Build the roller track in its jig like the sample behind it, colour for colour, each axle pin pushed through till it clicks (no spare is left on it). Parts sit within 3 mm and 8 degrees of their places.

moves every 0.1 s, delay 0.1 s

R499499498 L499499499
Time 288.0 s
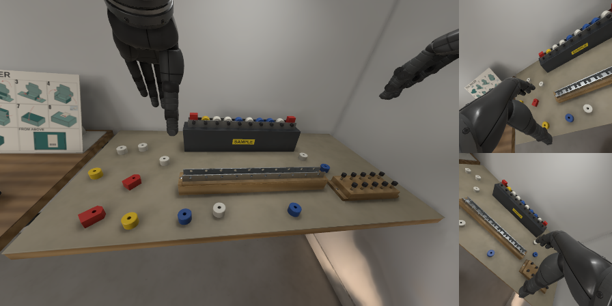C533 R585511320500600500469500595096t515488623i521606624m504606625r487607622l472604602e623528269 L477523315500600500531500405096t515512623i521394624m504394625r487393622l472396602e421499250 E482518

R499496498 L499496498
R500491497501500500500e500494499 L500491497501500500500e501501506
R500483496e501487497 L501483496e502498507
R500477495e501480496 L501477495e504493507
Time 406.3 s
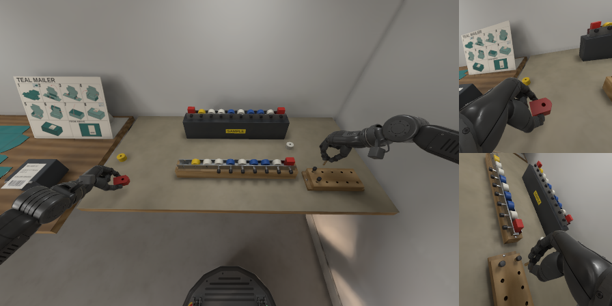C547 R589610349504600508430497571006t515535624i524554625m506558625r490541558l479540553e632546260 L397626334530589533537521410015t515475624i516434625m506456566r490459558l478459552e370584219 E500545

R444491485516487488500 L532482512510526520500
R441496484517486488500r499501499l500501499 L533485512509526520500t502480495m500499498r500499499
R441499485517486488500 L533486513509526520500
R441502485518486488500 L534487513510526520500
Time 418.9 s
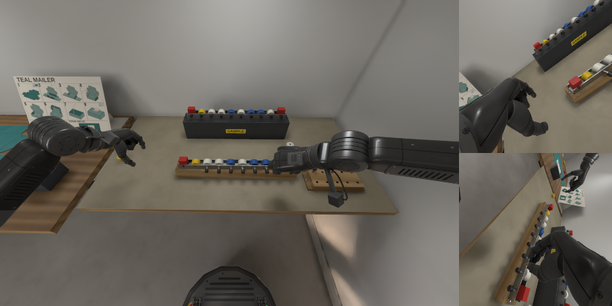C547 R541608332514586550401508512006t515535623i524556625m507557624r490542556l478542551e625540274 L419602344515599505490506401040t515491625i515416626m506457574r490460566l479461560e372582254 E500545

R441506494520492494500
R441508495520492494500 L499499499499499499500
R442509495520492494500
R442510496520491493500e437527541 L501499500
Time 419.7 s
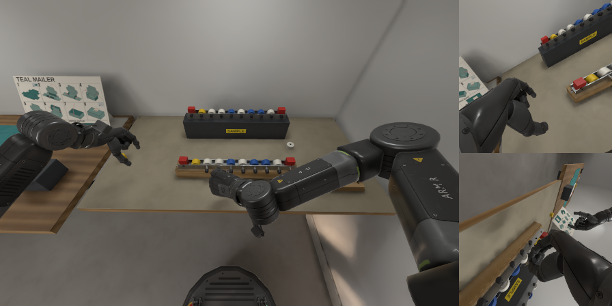C547 R494614329510547588403524499006t515535623i524556625m507557624r490542556l478542551e584560308 L416601344521598500499500400040t515491625i515416626m506457574r490460566l479461560e372581254 E500545

R450518504518491494500e445527504
R456519506517492494500e457532498
R465521509515493495500e471535493
R476519512512495496500e483531491
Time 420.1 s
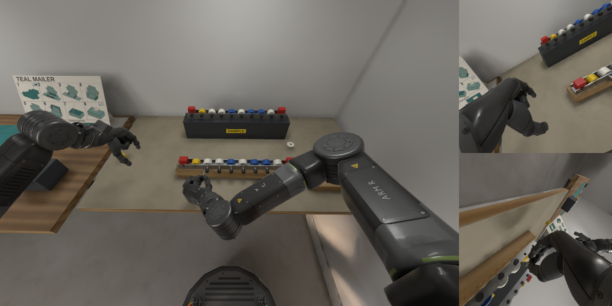C547 R473620331503523597406534495006t515535623i524556625m507557624r490542556l478542551e562571311 L417601344521598500499500400040t515491625i515416626m506457574r490460566l479461560e372581254 E500545

R487516513509496496500e491520493
R494512511506497497500 L501499499
R498506507
hold
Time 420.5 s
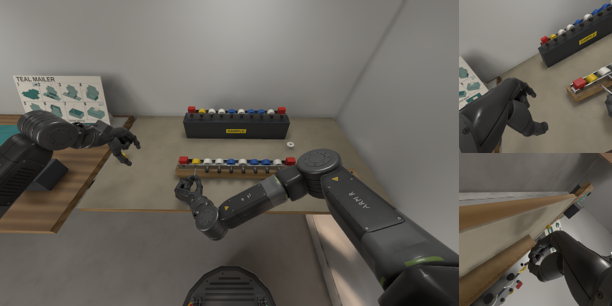C547 R465627336499509600408539495006t515535623i524556625m507557624r490542556l478542551e557580308 L417601344521598500499500400040t515491625i515416626m506457574r490460566l479461560e372581254 E500545

hold
R502499499
hold
Lt500501500i500498500m500500503
Lt500507500i502491500m499497518
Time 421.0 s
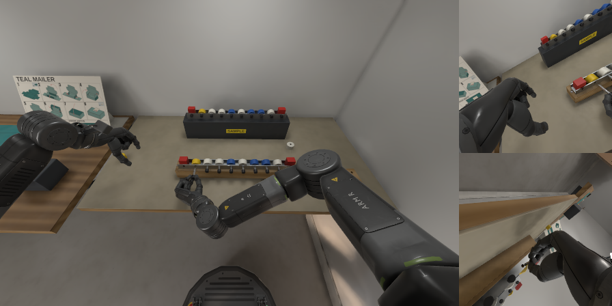C547 R465627336498509600408539495006t515535623i524556625m507557624r490542556l478542551e557580308 L417601344521598500499500400040t515491625i515416626m506457574r490460566l479461560e372581254 E500545

Lt500514500i506485500m498482539
Lt500518499i506483499m500449545
Lt500514498i506488498m501447530
Lm502461508
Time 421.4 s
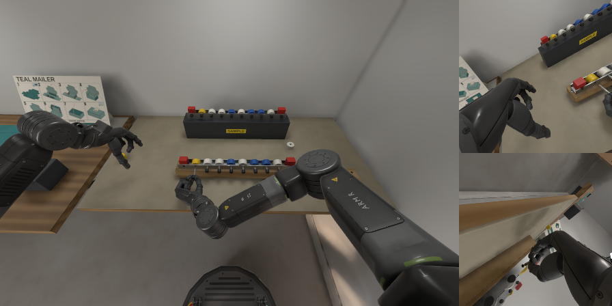C547 R465627336498509600408539495006t515535623i524556625m507557624r490542556l478542551e557580308 L417601344521598500499500400073t515506625i520400626m504436616r490460566l479461560e372581254 E500545

Lm501481500
hold
hold
R501499501
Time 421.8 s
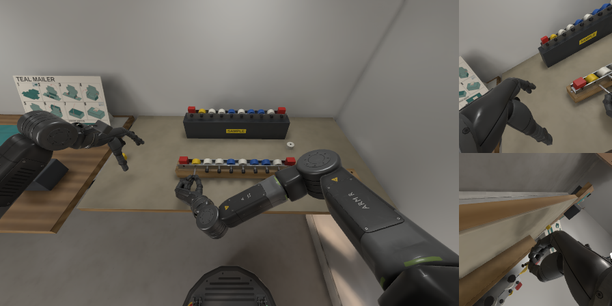C547 R465627336498509600408539495006t515535623i524556625m507557624r490542556l478542551e557580308 L417601344521598500499500400096t515513623i524394624m506395625r490460566l479461560e372581254 E500545

R501500502
R501499504
R501499504
R501499505
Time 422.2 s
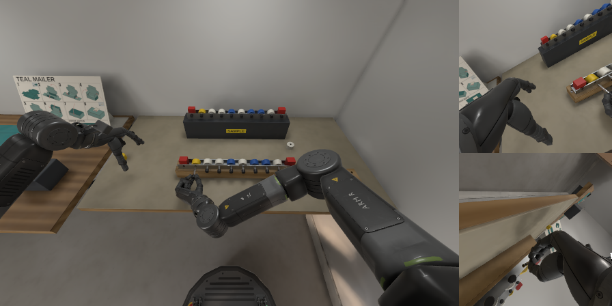C547 R465628337498509600408539495006t515535623i524556625m507557624r490542556l478542551e557580308 L417601344521598500499500400096t515513623i524394624m506394626r490460566l479461560e372581254 E500545

R501499505
R501499506
R501499506
R501499506
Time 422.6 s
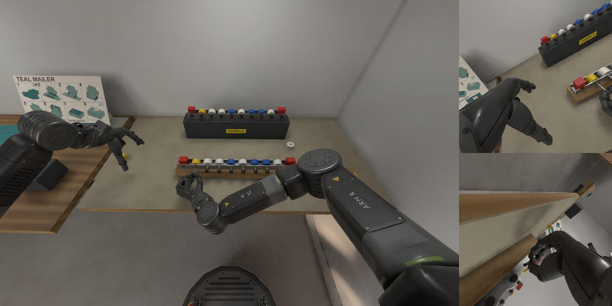C547 R465628340498509600408539495006t515535623i524556625m507557624r490542556l478542551e557580308 L417601344521598500499500400096t515513623i524394624m506394626r490460566l479461560e372581254 E500545

R501499505
R501499505
R501499505
R501499505
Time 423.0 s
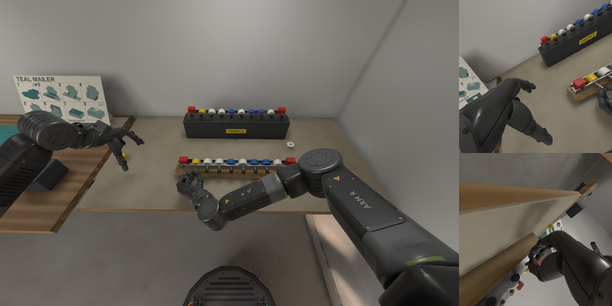C547 R465628342498509600408539495006t515535623i524556625m507557624r490542556l478542551e557579308 L417601344521598500499500400096t515513623i524394624m506394626r490460566l479461560e372581254 E500545

R501499505
R502499507
R502499509
R502499510
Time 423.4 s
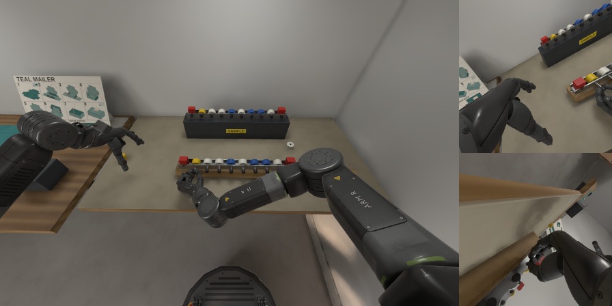C547 R465628344498509600408539494006t515535623i524556625m507557624r490542556l478542551e558579309 L417601344521598500499500400096t515513623i524394624m506394626r490460566l479461560e372581254 E500545

hold
hold
hold
R502499501t500510497i498495498m499495498r500501500
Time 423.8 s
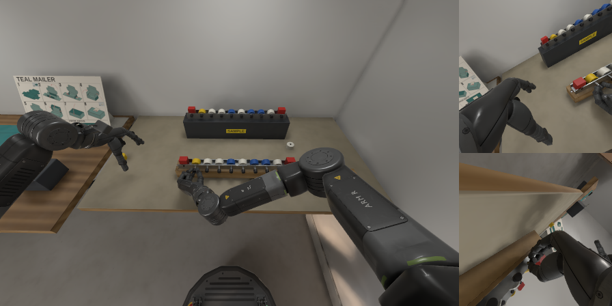C547 R465628345498509600408539494006t515535623i524556625m507557624r490542556l478542551e558579309 L417601344521598500499500400096t515513623i524394624m506394626r490460566l479461560e372581254 E500545

R502499499t500503499i500499499m500498499r500501500
R502499498t500499500i500501500m500501500r500499500
Rt500499500i500501500r500499500
R501499498t500498500i500501500m500502500
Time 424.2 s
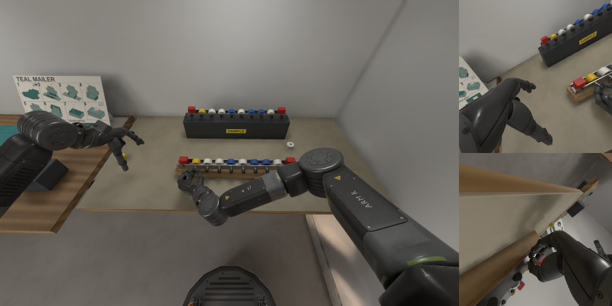C547 R465628345498509600408539495008t515534623i525557625m507558625r490542556l478542551e558579308 L417601344521598500499500400096t515513623i524394624m506394626r490460566l479461560e372581254 E500545

R501499496t500498500i500502500m500502500
R500499492t500494500i500508500m500507500r500500502l500499501e497499501
R500499488t500494500i499510500m500508500r500500504l500499503e497500500
R500499484i499507500r500499503l501498505e497502499
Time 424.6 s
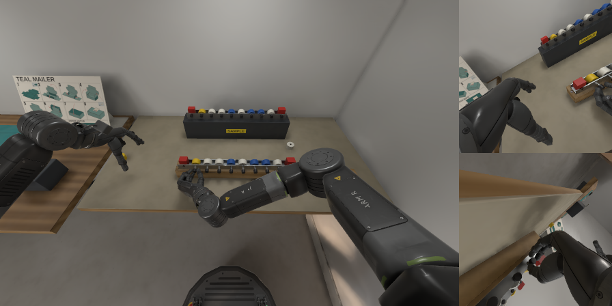C547 R465628343498509600408539495015t515531624i525561625m507562625r490542557l478542551e558579308 L417601344521598500499500400096t515513623i524394624m506394626r490460566l479461560e372581254 E500545

R502498481t500497500r500499506l501497504e498504498
R507497479497502502500t500498500l501499504e503503499
R514494479493504503500t500499501r500500504l501500504
R526489482490506505500l500500502
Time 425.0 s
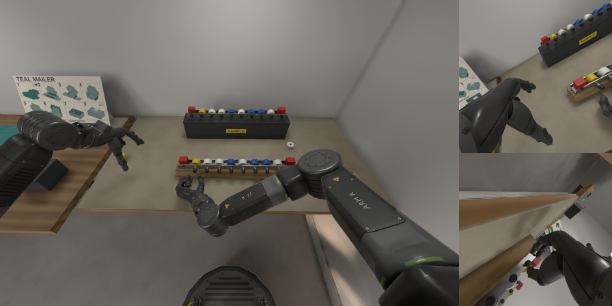C547 R466628337499510599408539495026t515526623i524568625m507568625r490540563l478539557e558580308 L417601344521598500499500400096t515513623i524394624m506394626r490460566l479461560e372581254 E500545

R538486487487507507500r500500502l500500502
R550483494484509508500e549488497
R556481499483510508500e556481495
R559480503482510509500e560476490
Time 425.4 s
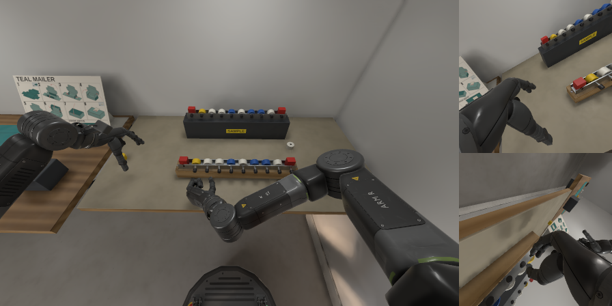C547 R480624331506528596405530497027t515526624i524568625m507568625r490541566l478539560e571578307 L417601344521598500499500400096t515513623i524394624m506394626r490460566l479461560e372581254 E500545

R560481505482510509500e563474483
R560482508481511509500e564472477
R560483509481511509500e560470471
R559484510482510509500e557468466
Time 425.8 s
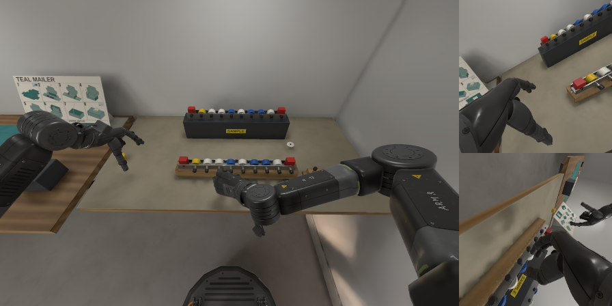C547 R503617333514552584402519505027t515526624i524568625m507568625r490541566l478539560e596568301 L416601344521598500499500400096t515513623i524394624m506394626r490460566l479461560e372581254 E500545

R560484511482510509500
R561486513481510509500
R562487513481511509500
R562489514481511509500
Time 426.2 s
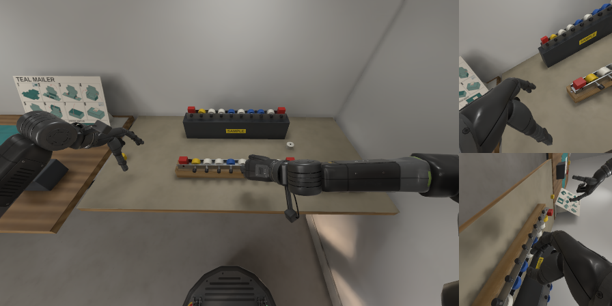C547 R526613337516573566401509514027t515526624i524568625m507568625r490541566l478539560e617556286 L416601344521598500499500400096t515513623i524394624m506394626r490460566l479461560e371581254 E500545

R561491514481510509500
R561492516481510509500
R561495516481511509500
R560499515481511509500
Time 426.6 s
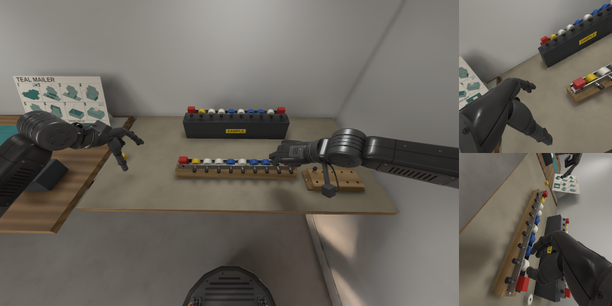C547 R551609342514589544404502527027t515526624i524568625m507568625r490541566l478539560e628547271 L416601344521598500499500400096t515513623i524394624m506394626r490460566l479461560e371581254 E500545

R559503515481510509500e506501488
R557509515481509509500e501503498
R552514515483509509500e498505505
R540521512485508508500
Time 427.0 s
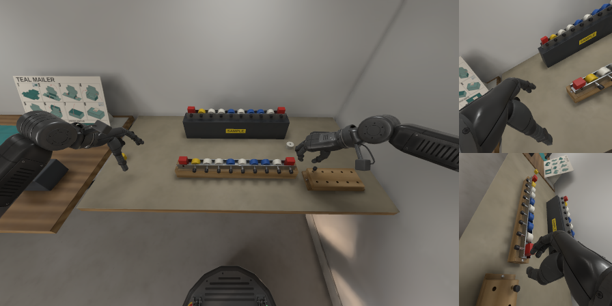C547 R574611347507598518408499540027t515526624i524568625m507568625r490541566l478539560e630548265 L416601344521598500499500400096t515513623i524394624m506394626r490460566l479461560e371581254 E500545

R528525508487507506500
R515524505490505504500
R508520502493504503500
R502512501
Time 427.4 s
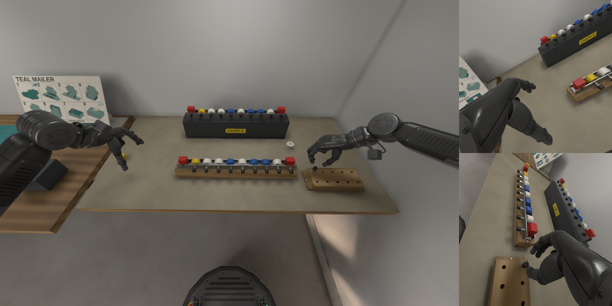C547 R586620350499600499413499549027t515526624i524568625m507568625r490541566l478539560e628551270 L416600343521598500499500400096t515513623i524394624m506394626r490460566l479461560e371581254 E500545

hold
hold
R500499499
hold
